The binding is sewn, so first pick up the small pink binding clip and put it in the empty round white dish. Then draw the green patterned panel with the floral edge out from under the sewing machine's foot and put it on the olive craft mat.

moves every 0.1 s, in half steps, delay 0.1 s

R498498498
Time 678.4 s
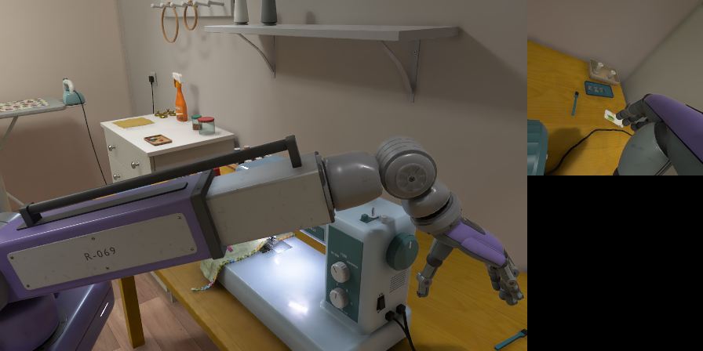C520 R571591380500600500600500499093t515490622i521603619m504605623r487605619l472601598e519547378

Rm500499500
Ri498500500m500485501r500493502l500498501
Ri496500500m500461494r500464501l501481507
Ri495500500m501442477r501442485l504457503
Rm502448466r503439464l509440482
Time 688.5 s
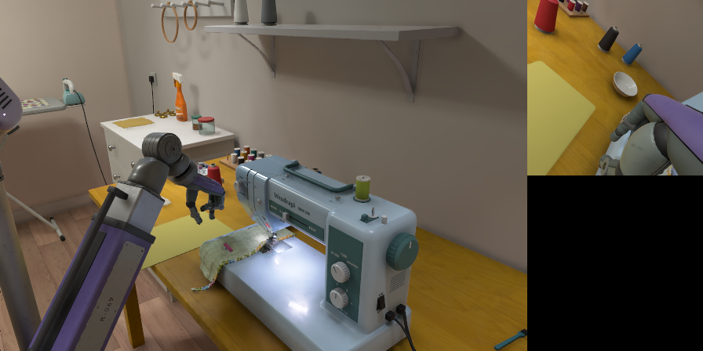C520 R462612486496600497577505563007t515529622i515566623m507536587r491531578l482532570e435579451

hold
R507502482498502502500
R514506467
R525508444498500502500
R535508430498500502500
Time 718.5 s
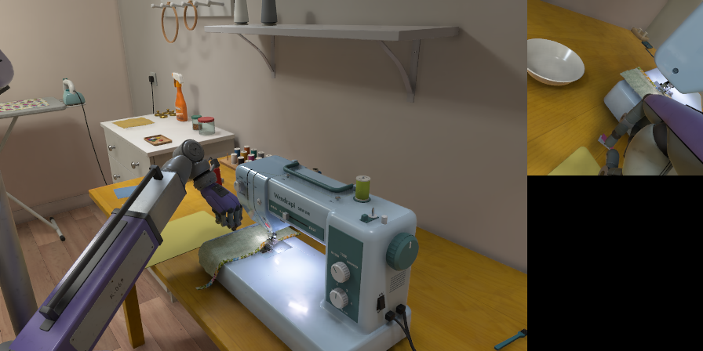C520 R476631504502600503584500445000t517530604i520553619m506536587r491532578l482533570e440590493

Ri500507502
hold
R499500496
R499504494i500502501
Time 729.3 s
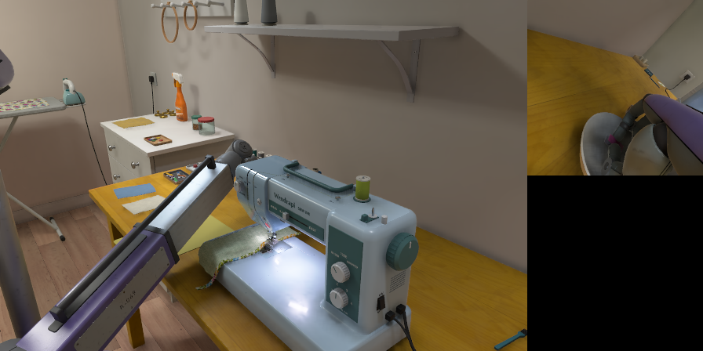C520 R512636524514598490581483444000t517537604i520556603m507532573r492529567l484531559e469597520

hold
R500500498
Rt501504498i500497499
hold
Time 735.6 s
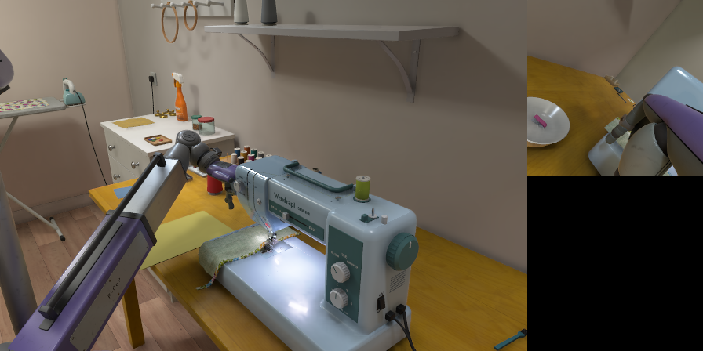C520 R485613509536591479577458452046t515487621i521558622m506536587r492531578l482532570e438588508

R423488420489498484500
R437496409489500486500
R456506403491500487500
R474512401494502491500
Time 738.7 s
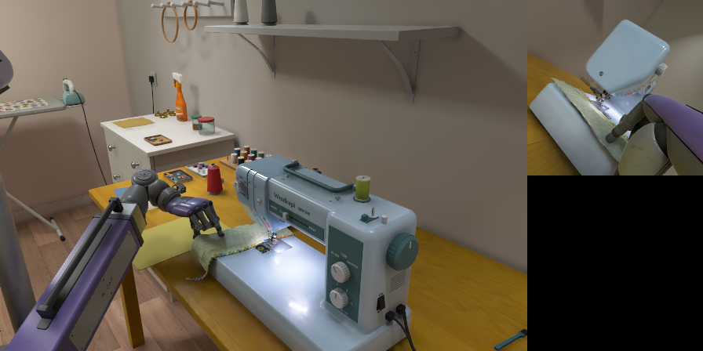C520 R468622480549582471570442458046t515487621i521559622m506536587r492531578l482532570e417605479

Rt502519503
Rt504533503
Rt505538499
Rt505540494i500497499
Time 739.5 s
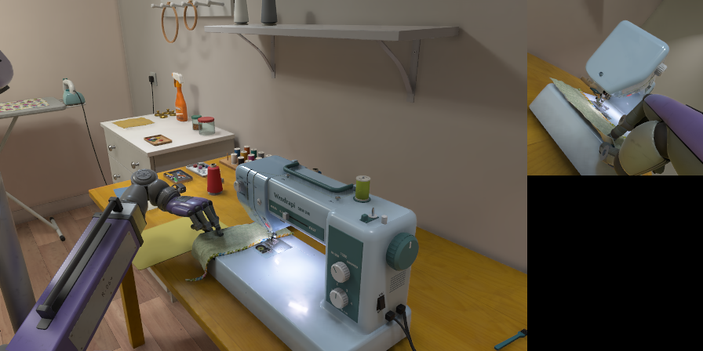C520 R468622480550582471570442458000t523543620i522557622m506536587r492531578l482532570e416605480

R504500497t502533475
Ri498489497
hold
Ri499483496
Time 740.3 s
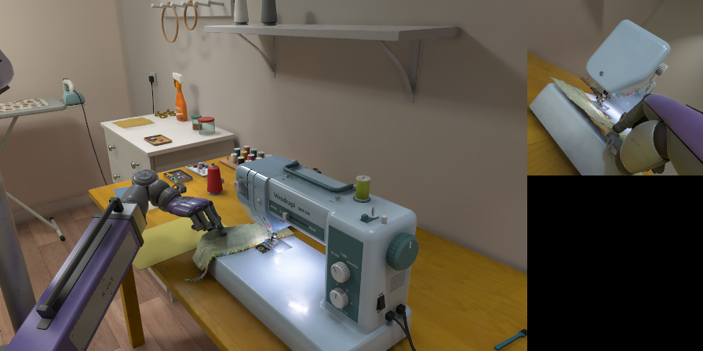C520 R468622480549582471570443458000t523556614i522567623m506536587r492531578l482532570e417605480

hold
hold
R498496513500498502500t497506497i497488497
R495494527t494499502i496482495m501499497r500499497l501500498
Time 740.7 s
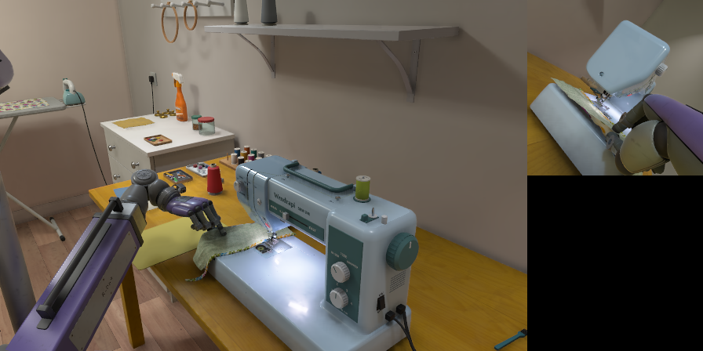C520 R468622480549582471570443458000t523556614i522567623m506537587r492531578l482532570e417605480

R491492547501494504500t496508497i499471491m501498496r500499496l502499496
R483494557503492504500t498513493i502467488m501498496r500499496
R470496565504488507500i505471489m500498496r500499496l502499496
R460500565506484509500t499518490i505471489r500499496l501499496
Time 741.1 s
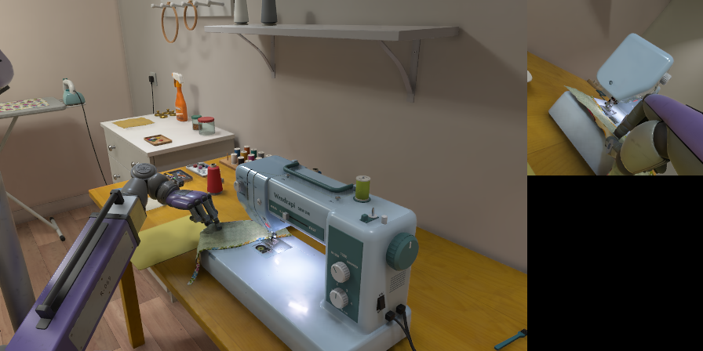C520 R465621489549583473573444460000t520552617i516563622m506536586r492530575l483531566e415603486

R452504565506482511500m500498496r500499496l501499496
R451506561506482511500m501498496r500499496l501499496
R459506549504484509500m501498496r500499496l501500496
R471504537504488507500m501498496r500499496
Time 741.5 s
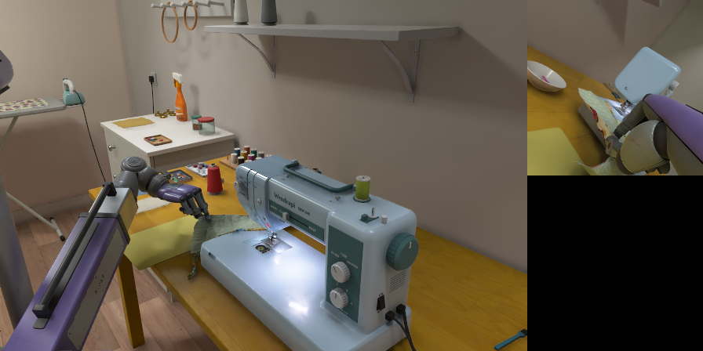C520 R456622502546587481580451467000t520552617i516563622m506535585r492529571l484530561e408601493

R484502520t499517490r500499496
Rr500499496l500500498
Rm500498496r500500496
Rl500501499
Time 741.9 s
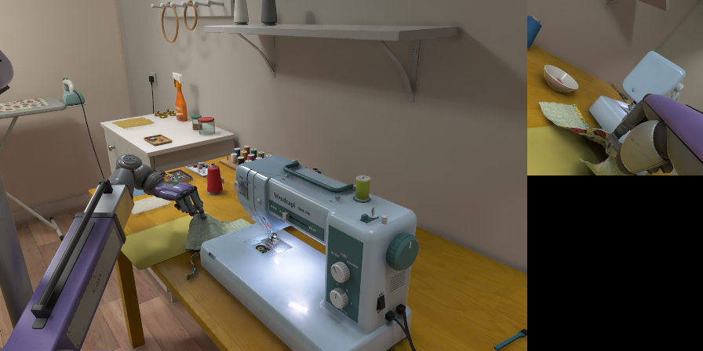C520 R453623505544588484583453469000t520552617i516563622m506535584r492528566l484530557e405600495

hold
Rm501498496r500501498
R498498498500498500500m501498496r500501498
R484502503501494504500r500501498
R469506508502490508500m500498496
R445512513504482511500
R429516512505476515500
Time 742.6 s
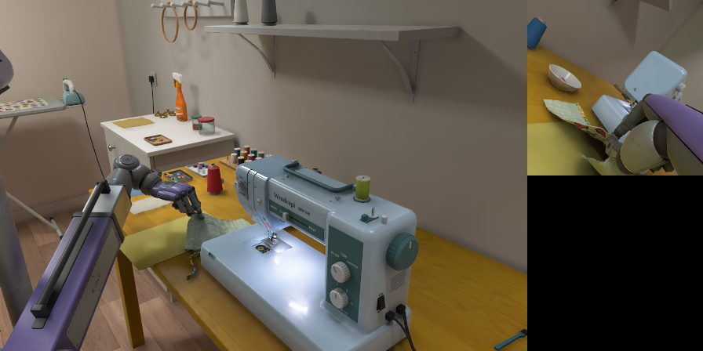C520 R451623506543589485585455472000t520552617i516563622m506534583r492529564l483531556e403600494

R420518508504474520500m501498496
R421520504502472522500m501498496
R421520502502472522500
R425518501504472520500m501498496
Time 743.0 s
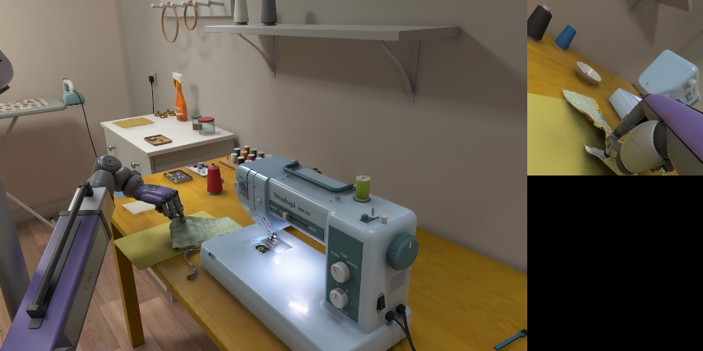C520 R436627509534594494592465485000t520552617i516563622m506533583r492529564l483531556e393599489

R436514499504476518500
R453512497503482514500
R473506499502490510500
hold
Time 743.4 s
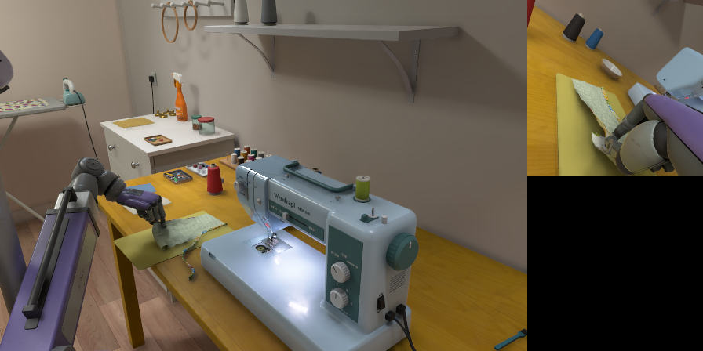C520 R423631509525597500597475500000t520552617i516563622m506533583r492529564l483531556e386598482

hold
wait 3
R502498498
R504498497
Rm500499496
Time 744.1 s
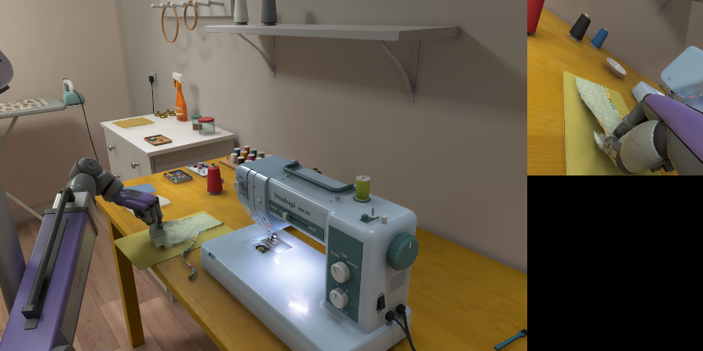C520 R422631509523597501597477501000t520551618i516562622m506533583r492529564l483531556e386598481

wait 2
Rm501499496
Rt499519489m501499496
hold
Rm501499496
hold
Rm500499496
hold
Rm500499496
Rm501499496
Rm501499496
Rm501499496
hold
Rt499516490i504474490r499500499l500500502
R498498500498498502500t496498499i501489497m500500501r499500503l501499504
R496498503t495475504i499509501m500501503r499501510l500500508
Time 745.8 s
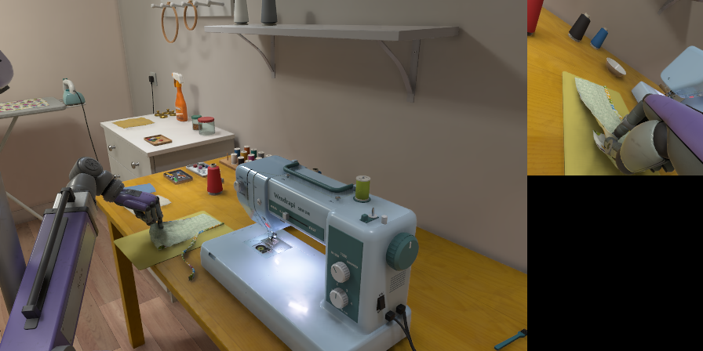C520 R422631509523597501597477501000t520551618i516562622m506533579r492529564l483531557e386598481

R495496503501496504500t495466504i499518501r500501507l499501510
R493494506501494504500t495465503i499522501m500501503r500501504
R489488508500490508500t498482500i499512500m500501503r500501503
R486480511498488513500i500504500m500501503r500501503l500501502
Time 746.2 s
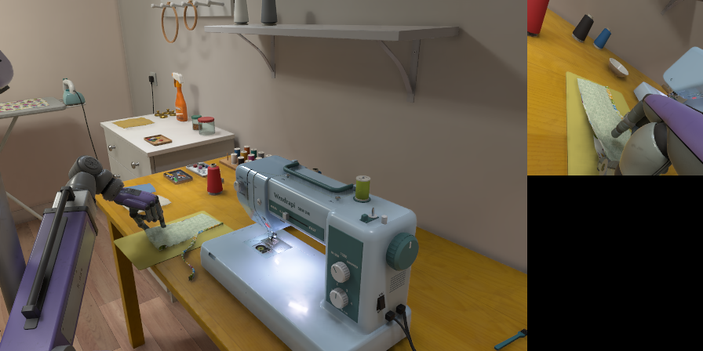C520 R421630510521598501598479504019t515521623i515577623m506534582r492530573l482531566e386597481

R484466513499486516500t501500500m500501503r499501503l500501502
R488448513499486515500t500501500m500501502r499501503l500501502
R497424507t500501500i500499500m500502502
R506404501r500500501
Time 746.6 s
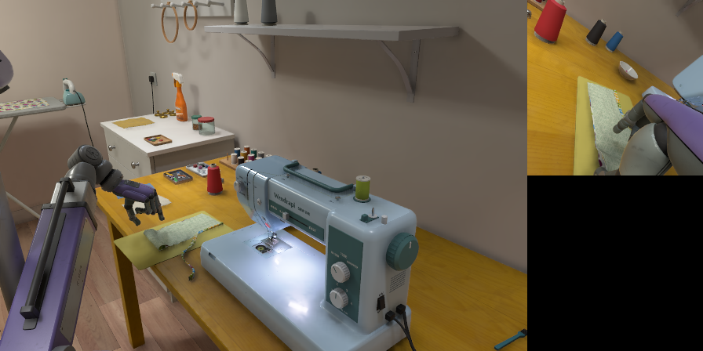C520 R418625513512599501599488512028t515514622i515581623m506535585r491531577l482533568e387589482

R509394496l500500501
R509406496
R507426496l500500502
R505452497l501500501
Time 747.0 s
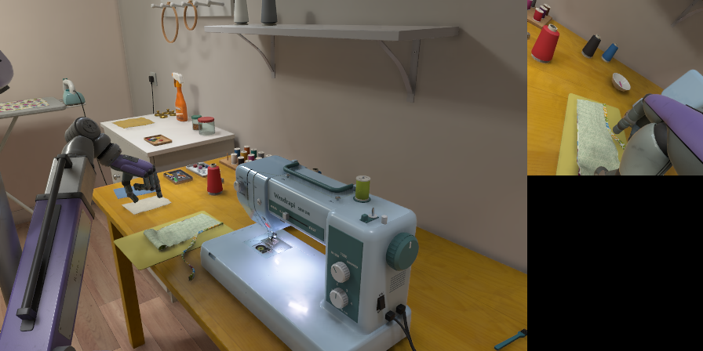C520 R419607513511599501598489514028t515515622i515580623m506536587r491531578l482533569e389574483

R504476497
R502492498
Rl500500501
hold
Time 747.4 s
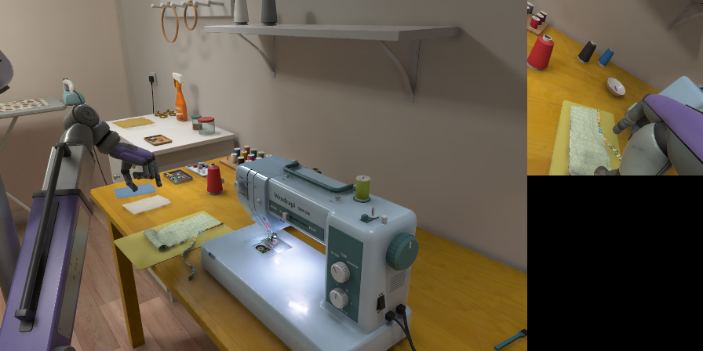C520 R420601513511599501598489514028t515515622i515580623m506536587r491531578l482533570e389568484

hold
hold
hold
hold
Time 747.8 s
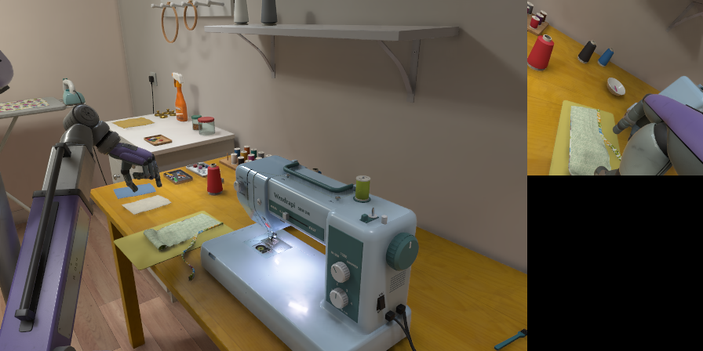C520 R420601513511599501598489514028t515515622i515580623m506536587r491531578l482532570e389568484

hold
hold
hold
hold
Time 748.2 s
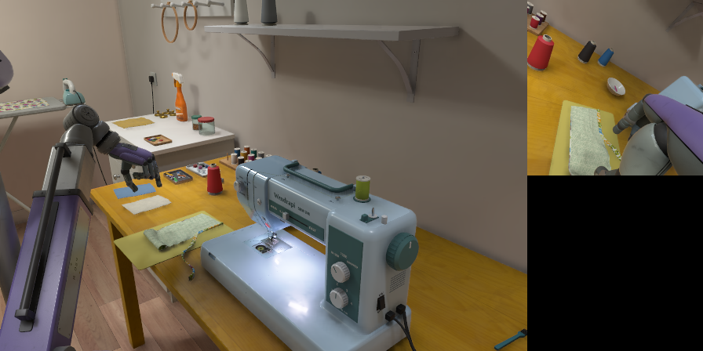C520 R420601513511599501598489514028t515515622i515580623m506536587r491531578l482532570e389568484

done
